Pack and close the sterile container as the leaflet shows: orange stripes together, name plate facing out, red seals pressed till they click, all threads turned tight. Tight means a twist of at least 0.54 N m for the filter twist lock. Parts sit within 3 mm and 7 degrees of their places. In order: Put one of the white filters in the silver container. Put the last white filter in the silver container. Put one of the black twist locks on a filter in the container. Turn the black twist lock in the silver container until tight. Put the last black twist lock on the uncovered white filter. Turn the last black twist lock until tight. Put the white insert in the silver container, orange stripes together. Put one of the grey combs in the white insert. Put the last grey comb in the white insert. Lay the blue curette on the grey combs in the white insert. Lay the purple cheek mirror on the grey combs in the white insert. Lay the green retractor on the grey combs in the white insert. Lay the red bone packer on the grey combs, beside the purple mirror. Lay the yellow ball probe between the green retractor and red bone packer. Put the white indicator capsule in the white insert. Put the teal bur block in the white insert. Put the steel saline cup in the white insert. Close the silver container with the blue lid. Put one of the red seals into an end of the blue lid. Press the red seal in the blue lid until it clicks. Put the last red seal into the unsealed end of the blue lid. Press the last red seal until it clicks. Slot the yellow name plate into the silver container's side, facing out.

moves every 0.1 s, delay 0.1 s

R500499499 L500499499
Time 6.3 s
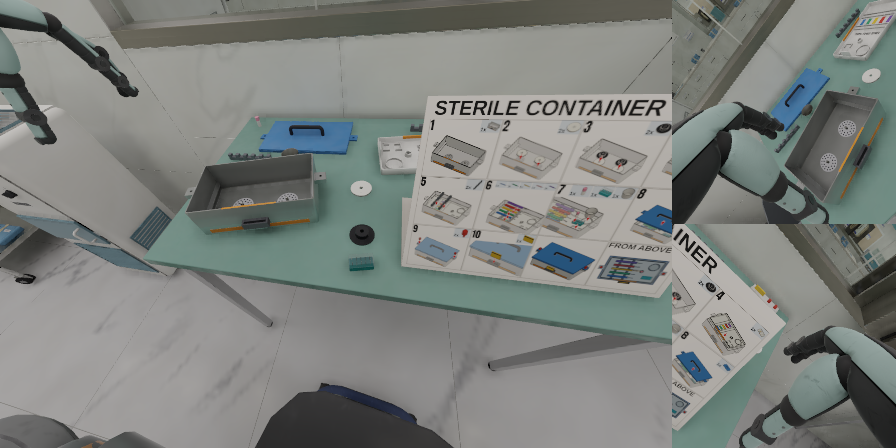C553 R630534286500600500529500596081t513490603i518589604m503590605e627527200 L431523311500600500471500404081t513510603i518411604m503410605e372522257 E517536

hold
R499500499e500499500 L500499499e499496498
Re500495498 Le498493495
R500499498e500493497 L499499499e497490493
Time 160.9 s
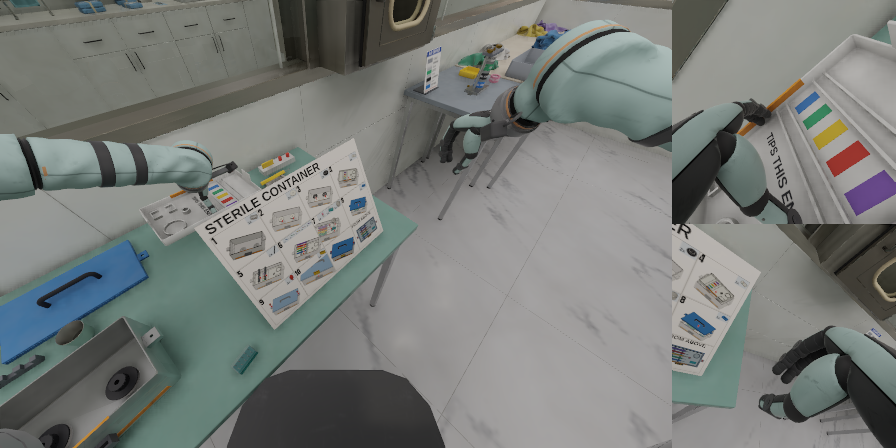C552 R555566338500600500475500597023t513521605i518557606m504557606e620534271 L410613360500600500579500439081t500523593i517392591m503391591e392534289 E500544

Li503484485 B489515531
Lt512527469m500477481 B483523547
Lm500476480 B479527556
Lt512528468 B478528558
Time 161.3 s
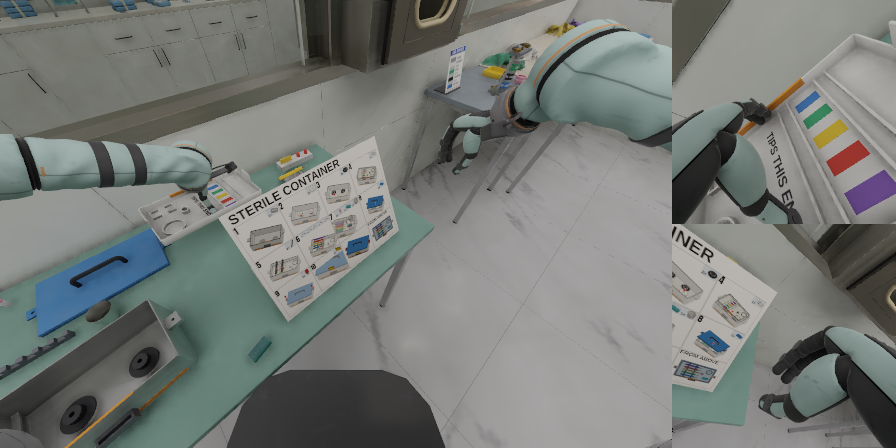C552 R554566338499600500475500597023t513521605i518557606m504557606e618533270 L408613359499600500579501439081t500523593i518391590m504390591e389534287 E500544

Lt512528468i502484484m499477480 B479526554
B484520542
Lt512528468 B491511524
Li503484484 B496505512
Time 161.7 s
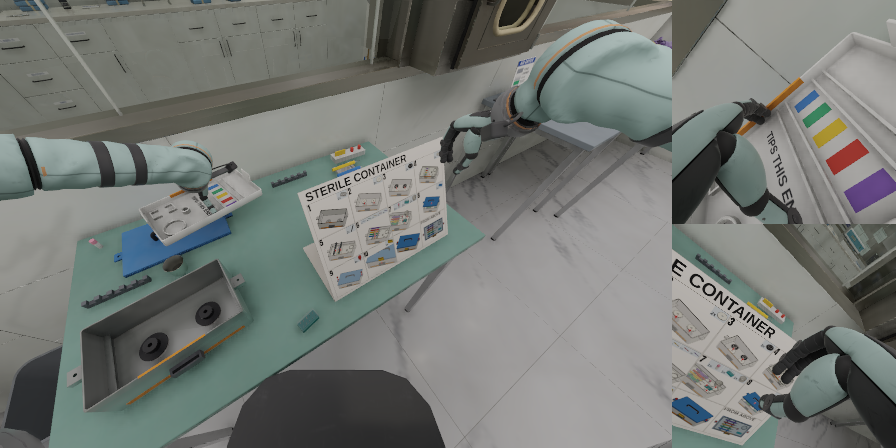C552 R556565338501600500475500597023t513521605i518557606m504557606e623534272 L411613360500600500579500439081t500522594i517391590m504390591e395534290 E500544

Lt512529468 B496509517
B493519532
Lt512529468 B489527547
B486532557
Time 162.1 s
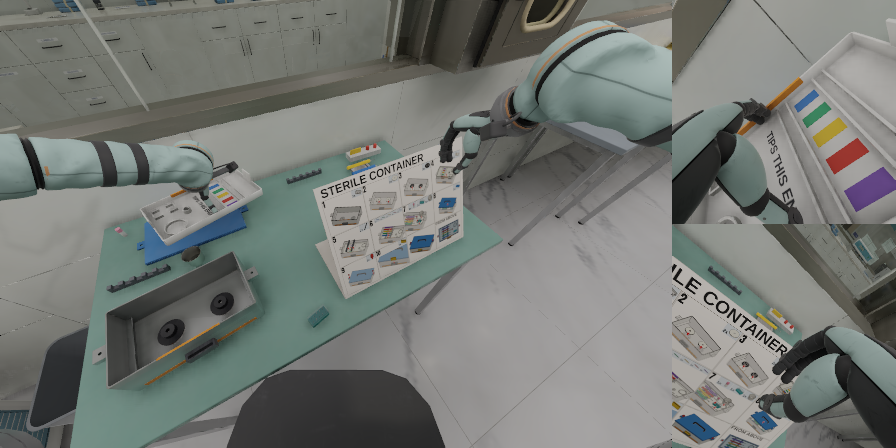C552 R555567338499600500475500597023t513521605i518557606m504557606e616533270 L408612359498600499579501439081t501522594i517390590m504389591e388534288 E500544

L493498495t511529467i503484484 B485533558
L501496497500501500500t511529467 B487529551
Lt511529467 B491521538
Lt511529467 B495511520
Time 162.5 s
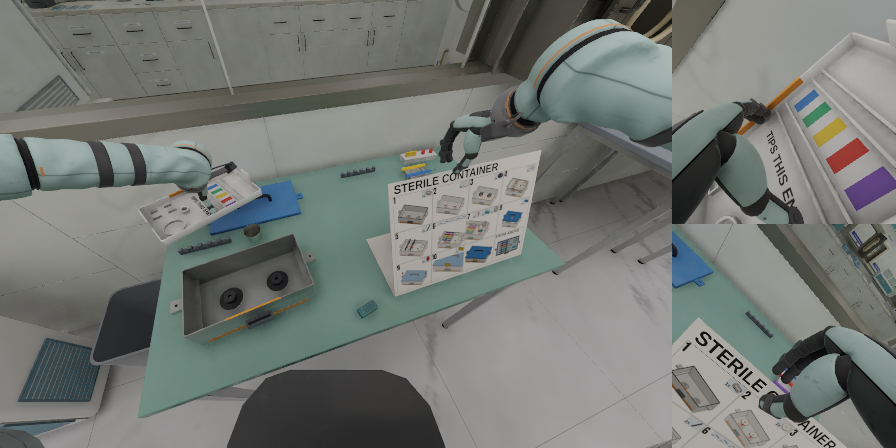C552 R556565338501600500475500597023t513521605i518557606m504557606e623533271 L411613359500600500579500438081t501522594i517390590m504389591e395534289 E500544

Lt511529467i504485483
Lt512529467m499478481
hold
Lt512529467m498478481
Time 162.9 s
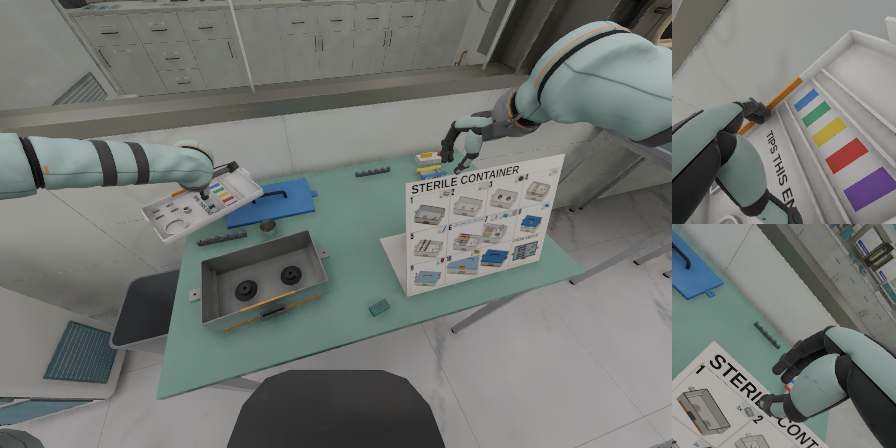C552 R556566339500600500476500597023t513521605i518557606m504557606e620534271 L410613360499600499579500438081t500522594i518390589m504389591e392534289 E500544

Lt512529467
Lt512529467i503485486
Lt512529467
Lt512529467
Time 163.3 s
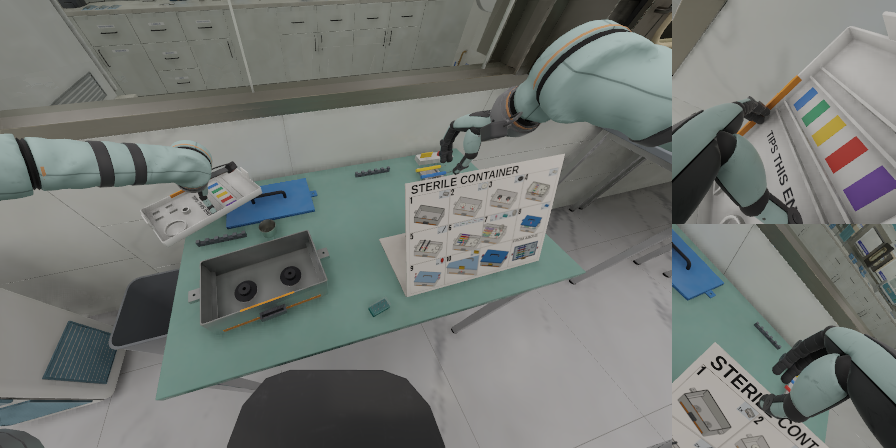C552 R555565338500600500475500597023t513521605i518557606m504557606e621534271 L410613360500600500579500438081t500521594i518390588m504389591e393534289 E500544

Lt512529467
L500498499t512529467
Lt512529467i504485485
Lt512529467
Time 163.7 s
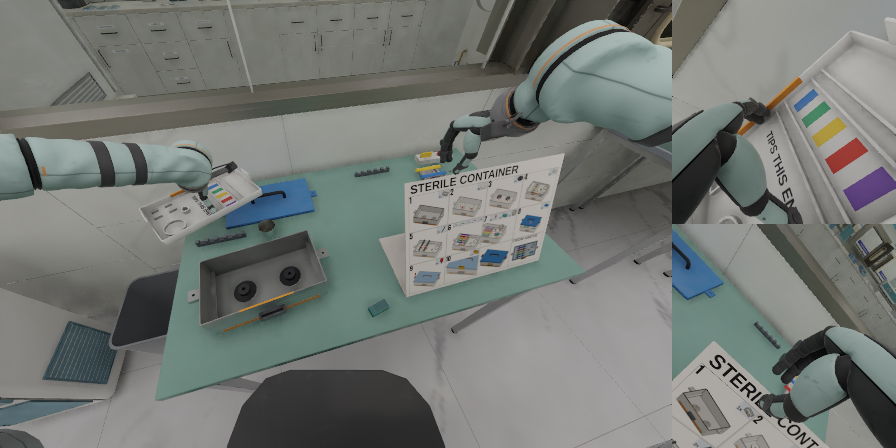C552 R555566338500600500475500597023t513521605i518557606m504557606e620534271 L410613360499600499579500438081t500521594i517390589m503389591e392534288 E500544

Lt512529467
Lt512529467i505485486m498479482
L501498499t512529467
L505498499500504500500t512529467
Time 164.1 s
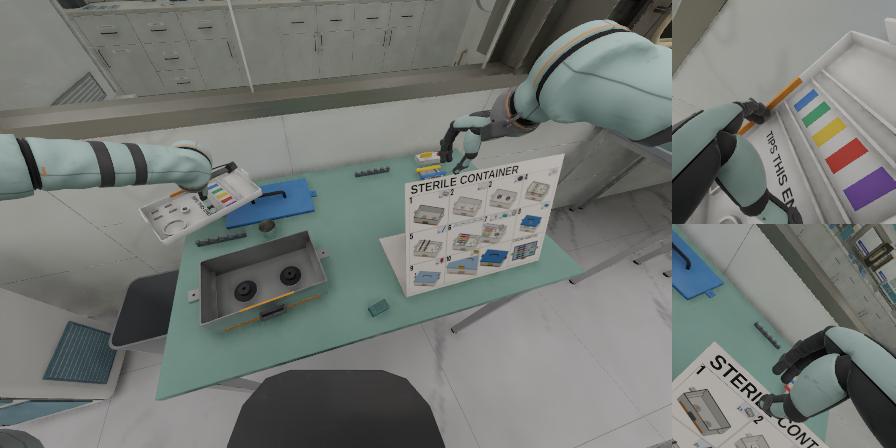C552 R555566338500600500475500597023t513521605i518557606m504557606e620534271 L410613360500600500579500438081t500521594i517390590m503389591e392534289 E500544

L509497500500508500500t512529467
L512497500500512500500t512529467
L516498500500516500500
L517498500500518500500t512529467i505485483
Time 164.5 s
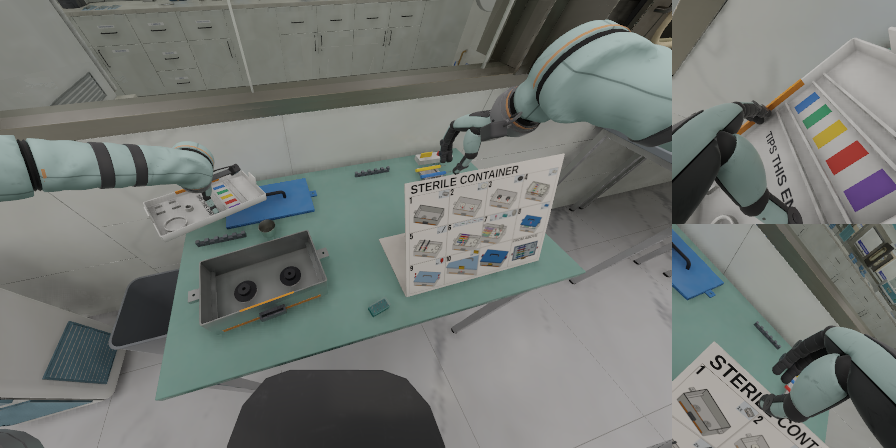C552 R555566338500600500475500597023t513521605i518557606m504557606e620534271 L413613360499600499571500430081t500521594i517390591m503389591e392535288 E500544

L517498500501518500500
L517497500501518500500t512529467
L517497499500518500500t512529467
L516498498500517499500t512529467i505485484m498480483
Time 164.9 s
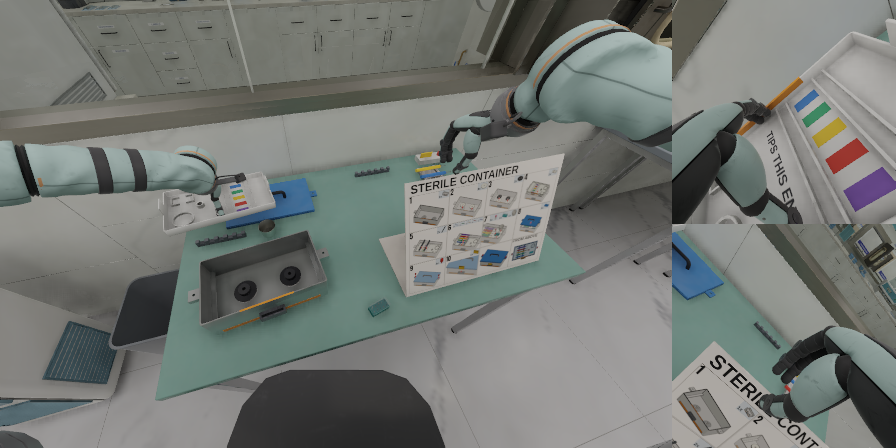C552 R555566338500600500475500597023t513521605i518557606m504557606e620534271 L421613361499600500549501413081t500521594i518390590m504389591e390535287 E500544

L515498498500518499500t512529467
L515497498500518500500t512529467
L515497498500518500500t512529467e500500500
L515498497500518500500t512529467e501499501
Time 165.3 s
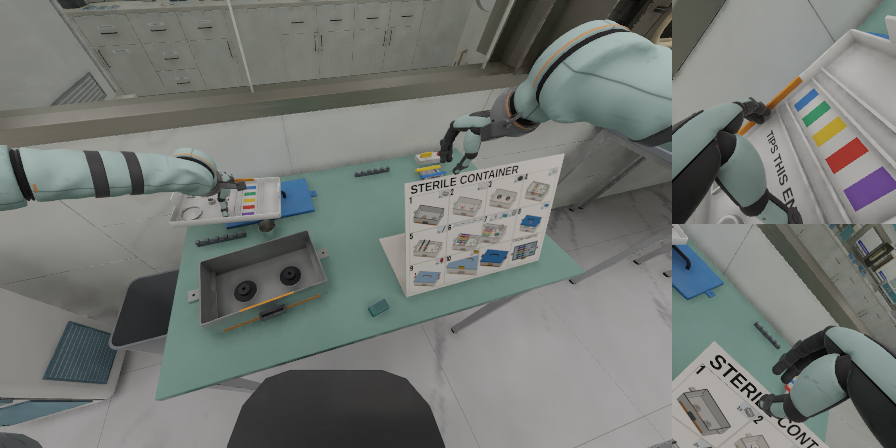C552 R555566338500600500475500597023t513521605i518557606m504557606e620534271 L428613360499600500522500403081t500521594i518390589m504389591e389536286 E500544

L514498497500518500500t512529467e500500500
L513498496500517499500t512529467
L513497496501517499500t512529467
L512498495501518500500t512529467i504485485
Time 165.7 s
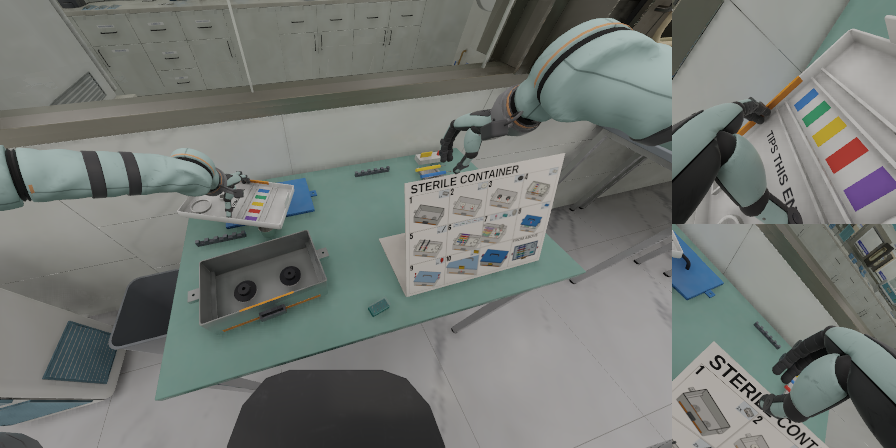C552 R555565338500600500475500597023t513521605i518557606m504557606e620533271 L434613359499600500494500400081t500521594i518390589m504389591e389536285 E500544

L512497495500518500500t512529467
L512497495500518500500t512529467
L512498495500518500500m497480484
L511498494500518500500t512529467i504486486
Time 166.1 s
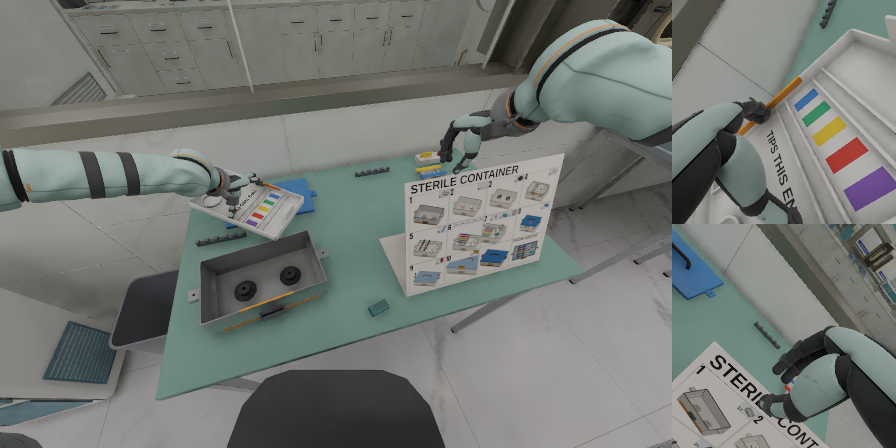C552 R555566338500600500475500597023t513521605i518557606m504557606e620534271 L440613358499600501466500406081t500521594i518390589m504389591e388536285 E500544

L511497493500518500500t512529467
L510497493500518500500t512529467
L509498493500518500500t512529467
L509498492500518500500t512529467m498481484
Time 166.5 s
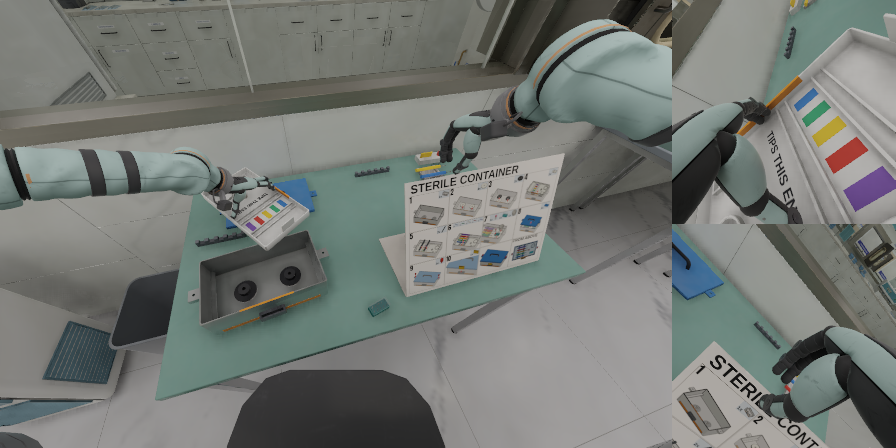C552 R555566338500600500475500597023t513521605i518557606m504557606e620534271 L444613355499600500442500419081t500522594i518390589m503389591e389536286 E500544

L509498491500518500500t512529467
L509498491500518500500t512529467
L508498491500518500500t512529467
L508498491500518500500t512529467
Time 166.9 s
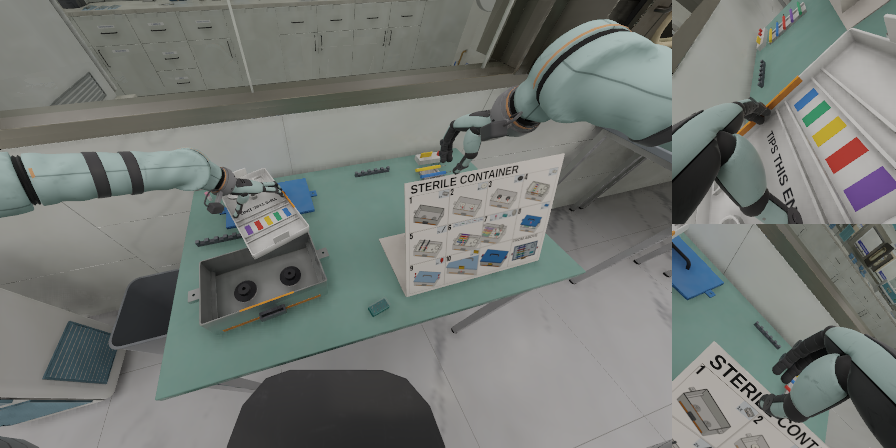C552 R555566338500600500475500597023t513521605i518557606m504557606e620534271 L448613352499600500421500438081t500522594i518390589m504389591e388541286 E500544

L508498490500518500500t512529467
L507498489500518500500t512529467e503508503
L506498489500518500500t512529467m497481484e504507504
L506498489500518500500t512529467e504508504
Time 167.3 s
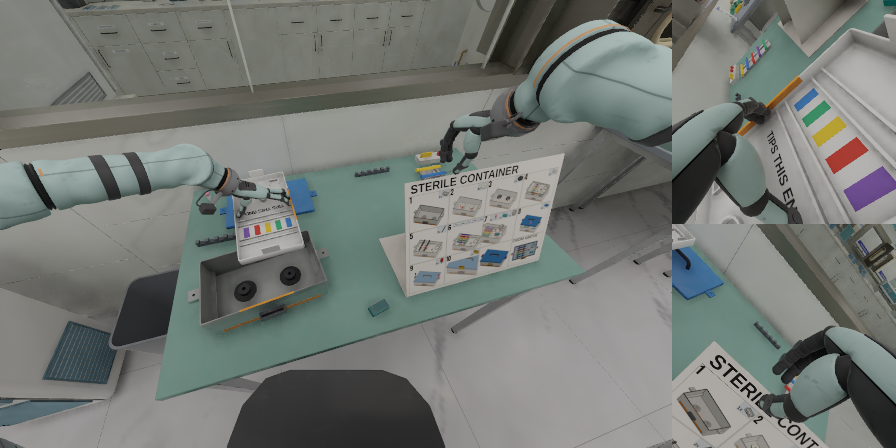C552 R555566338500600500475500597023t513521605i518557606m504557606e620534271 L452614348499600500407499463081t500522594i518390589m504389591e388545286 E500544

L505499489500518500500t512529467e504509504
L505498489500518500500t512529467i504486487e504507503
L505497488500518500500t512529467e505506504
L504498487500518500500t512529467e505505504
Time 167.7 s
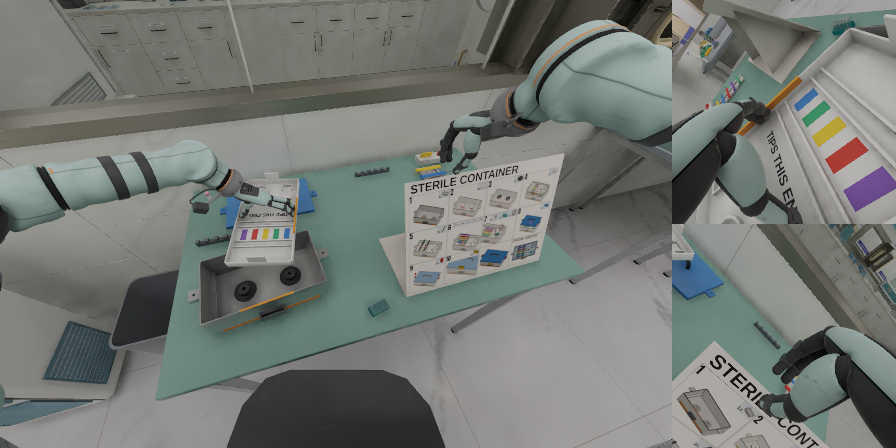C552 R555566338500600500475500597023t513521605i518557606m504557606e620534271 L454614344500600500400500491081t500522594i518390589m503389591e389548288 E500544

L504498486500517500500t512529467i504486487
L504498486500517500500t512529467
L503498486500518500500t512529467i504486487m498481484
L503498486500518500500
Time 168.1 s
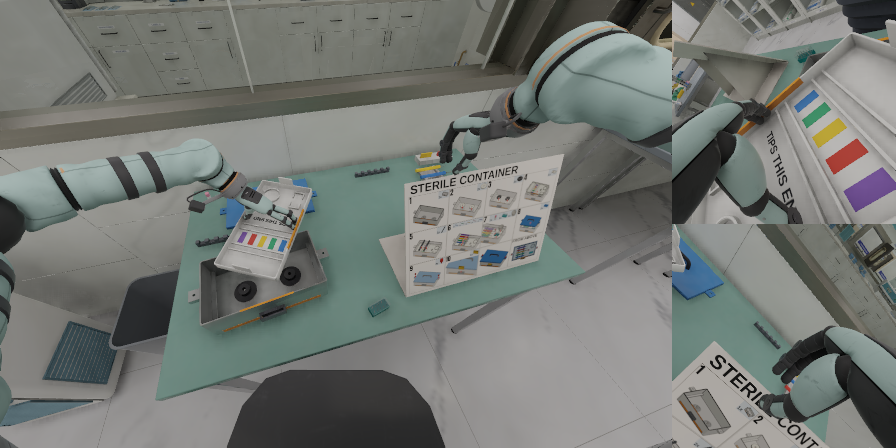C552 R555566338500600500475500597023t513521605i518557606m504557606e620534271 L456614338500600501402500519081t500522594i517390590m503389591e391550289 E500544

L502498486499518500500t512529467
L502498485499518500500t512529467i505486486
L502499484500518500500
L501499484500518500500t512529468m499481485
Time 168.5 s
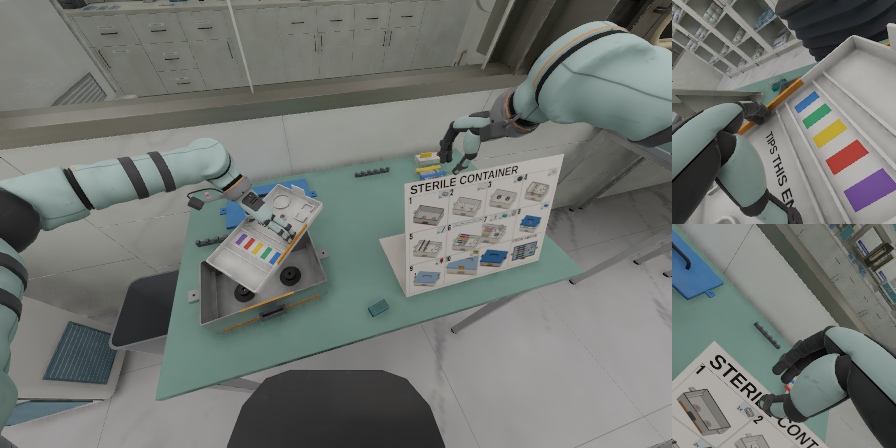C552 R555566338500600500475500597023t513521605i518557606m504557606e620534271 L457614332500600500411500546081t500522594i517390591m503389591e393552291 E500544

L500498483500517500500i505486485e505498505
L500498483500517500500
L500499483500518501500t511529467
L500499482500518501500t511529467
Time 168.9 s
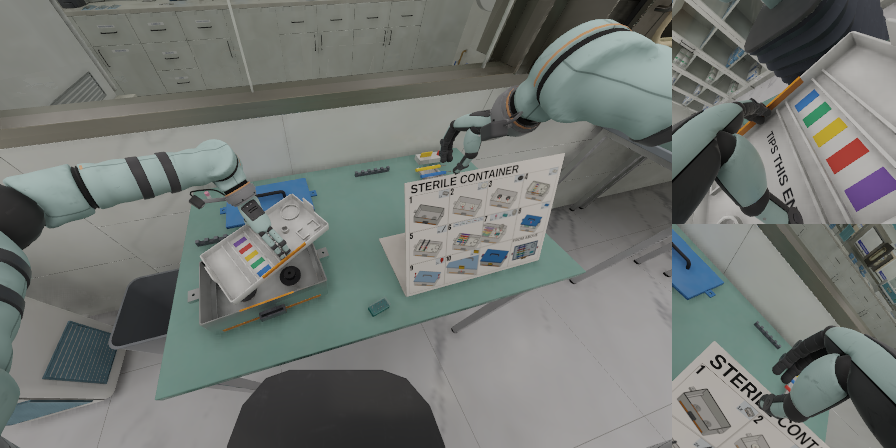C552 R555565338500600500475500597023t513521605i518557606m504557606e620533271 L457614325500600501427500568081t501522594i518390590m504389591e394551292 E500544

L499499482500518500500t512529467
L498499482499518500500t512529467
L498500481499517500500t512529467
L498501484500515500500t512529467
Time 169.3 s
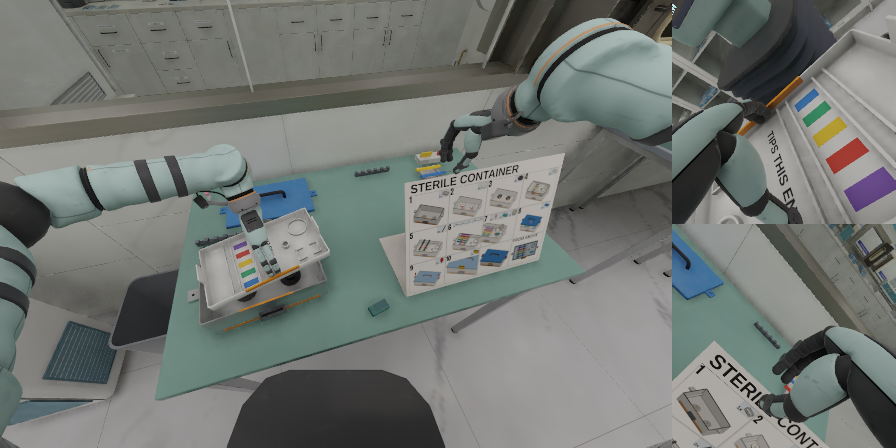C552 R555565338500600500475500597023t513521605i518557606m504557606e620533271 L456614317500600500449500586081t500522594i518390589m504389591e395551292 E500544

L498501488500511500500t512529467
L499500493500506500500t512529467i503486486m497482484
Lt512529467
Lt512529468m497482485
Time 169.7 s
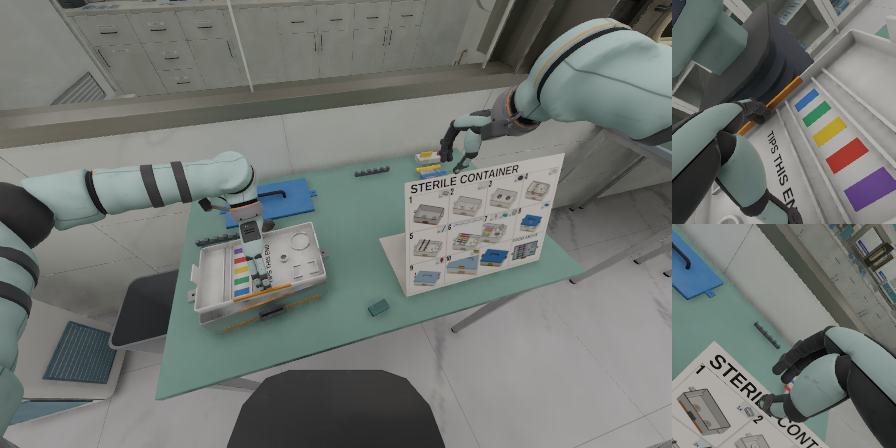C552 R555565338500600500475500597023t513521605i518557606m504557606e620533271 L456615312500600500465500594081t500522594i518390589m504389591e396552293 E500544

hold
hold
L496499499499495503500t511529468
L492502499497492505500
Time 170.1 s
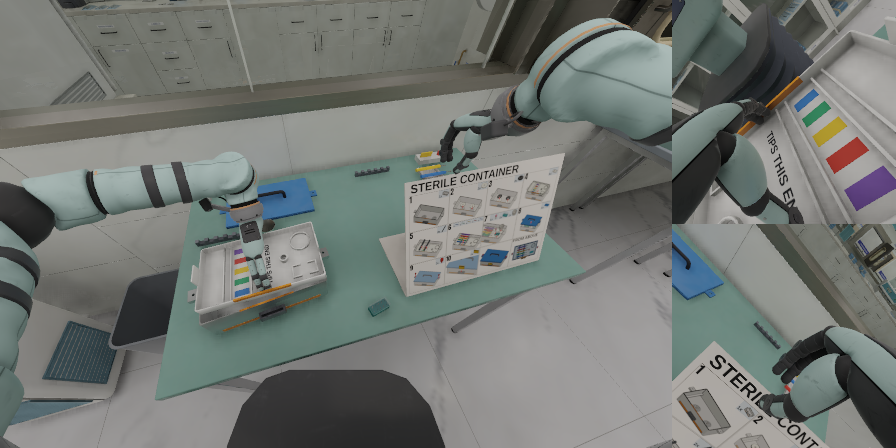C552 R555565338500600500475500597023t513521605i518557606m504557606e620533271 L456616312500600500465500594081t501522594i518390589m503389590e396552293 E500544

L493506499498494504500m498482486
L497509499499496502500t510529467
L499506499500498501500
Lt511529467i504486487
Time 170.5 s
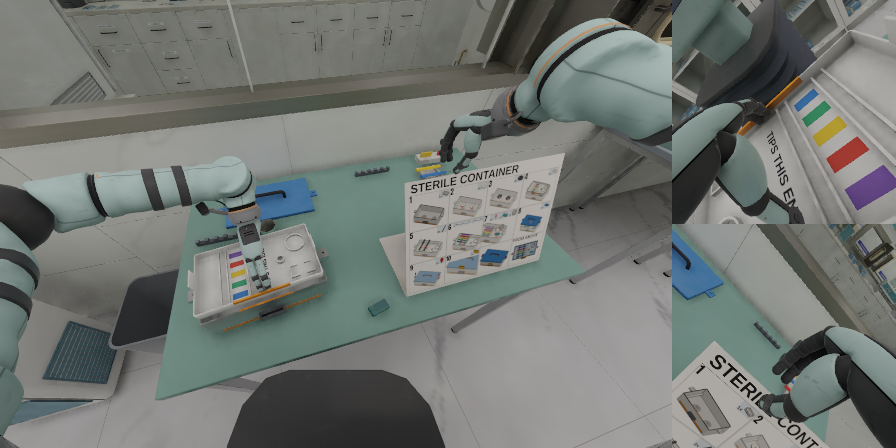C552 R555565338500600500475500597023t513521605i518557606m504557606e620533271 L453619312494600497457500590081t501522594i518390589m503389590e395553292 E500544

Lt511529467m499481486
Lt511529467
Lt511529467i504486487
Lt511529468
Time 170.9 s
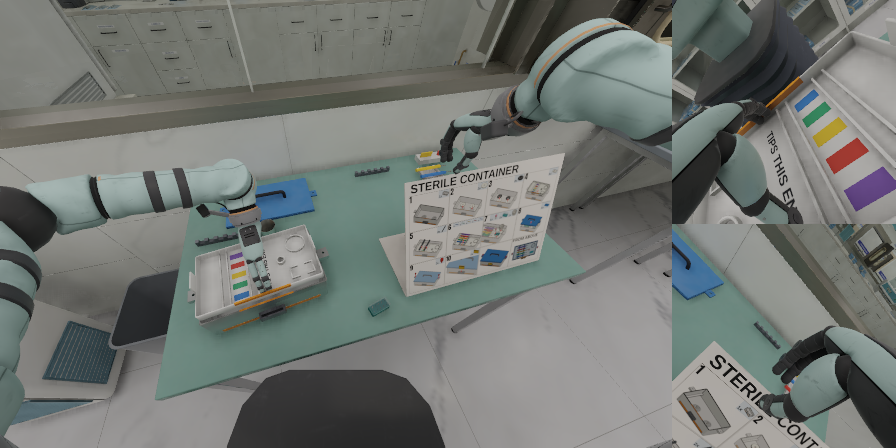C552 R555565338500600500475500597023t513521605i518557606m504557606e620533271 L453620312494600497456500590081t500522594i518390590m503389591e395553292 E500544

L500501499t512529468
L500508498500501499500i504486487
L500513498
L500514499t511529467e505507502
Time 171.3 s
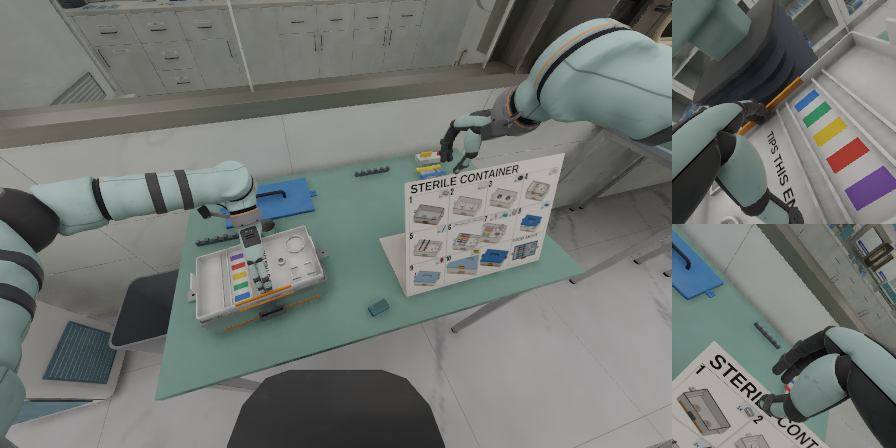C552 R555565338500600500475500597023t513521605i518557606m504557606e620533271 L453622312495600497457500590081t501522594i518390590m503389591e395555292 E500544

L500514499
L500514498t511529467i504486485
L500514498t511529467m499482485
L500511499t512529468
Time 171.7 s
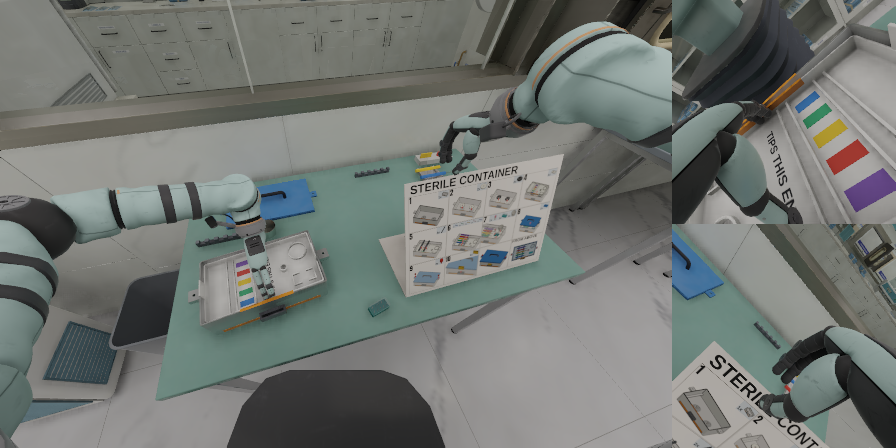C552 R555566338500600500475500597023t513521605i518557606m504557606e620534271 L453630312495600497457501590081t500522594i518390591m503389591e397559293 E500544

L500509499
L500508499
L500505499t511529467
Lt511529467m498482485
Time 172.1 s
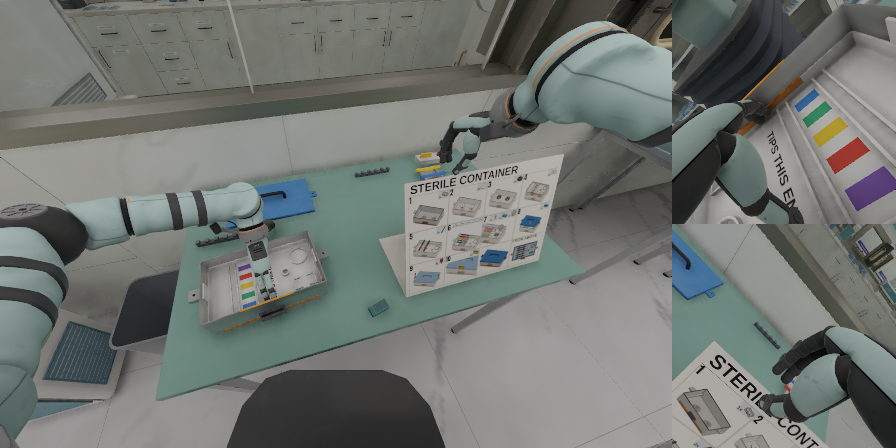C552 R555566338500600500475500597023t513521605i518557606m504557606e620534271 L453635312495600497457500590081t501522594i518390590m504389591e398563293 E500544

Lt511528467
Lt511528467i503485485
Lt511529467
Lt512529468
